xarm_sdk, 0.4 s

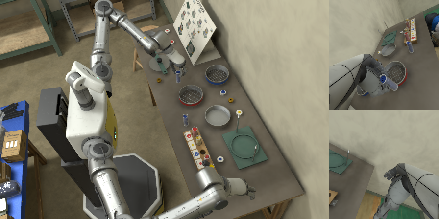R 623 -450 302, 0 0 -100, 100 0 0, 104, tips 9 -10 133, 25 112 135, 7 113 135, -11 113 131. L 486 346 160, -1 1 -100, -77 64 2, 20, tips 16 -33 134, 26 -69 135, 6 -70 135, -11 -46 60. Base. Camera 428 -920 1597, -2 58 -81, 99 -10 -10
right.set_servo_cartesian([623.2, -449.7, 302.0, -179.8, 0.1, 90.0])
right.set_gripper_position(850)
right.move_thumb(8.8, -10.0, 133.1)
right.move_index(24.9, 112.2, 134.9)
right.move_middle(6.5, 112.7, 135.3)
right.move_ring(-11.4, 113.1, 131.3)
left.set_servo_cartesian([486.4, 346.4, 160.1, 179.0, -0.1, -129.9])
left.set_gripper_position(164)
left.move_thumb(15.8, -33.3, 133.8)
left.move_index(25.8, -69.3, 135.1)
left.move_middle(6.4, -69.8, 135.1)
left.move_ring(-11.0, -46.3, 60.3)
base.move(0.0, 0.0, 0.0)

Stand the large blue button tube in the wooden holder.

right.set_servo_cartesian([622.2, -449.9, 302.6, -179.9, 0.1, 90.0])
left.set_servo_cartesian([533.4, 231.4, 168.3, 179.7, 0.0, -125.8])
left.set_gripper_position(41)
left.move_thumb(16.8, -50.3, 127.7)
left.move_index(24.5, -61.7, 132.9)
left.move_middle(6.2, -60.6, 131.7)
left.move_ring(-11.0, -45.8, 60.6)
base.move(0.0, -0.1, 0.0)
